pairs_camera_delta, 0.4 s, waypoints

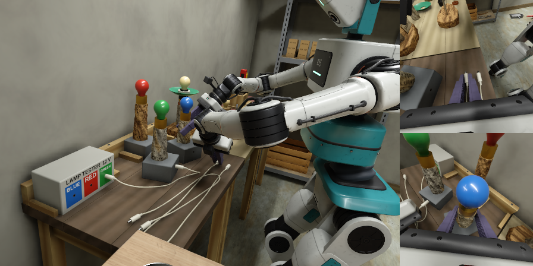R -69 -15 1058, -74 67 3, -29 -37 88, 50. L 69 102 1037, 19 53 83, 90 24 -36, 11. Base. Camera 1239, 10 -93 -35

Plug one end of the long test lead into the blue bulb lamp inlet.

R: position x=-7 y=-14 z=+30 rotation rx=-0.2 ry=+0.9 rz=+0.2 grip=-10 | L: position x=-6 y=-52 z=-15 rotation rx=+1.6 ry=-11.1 rz=-6.2 grip=-11 | base forward=+0 left=+0 turn_left=+0.0
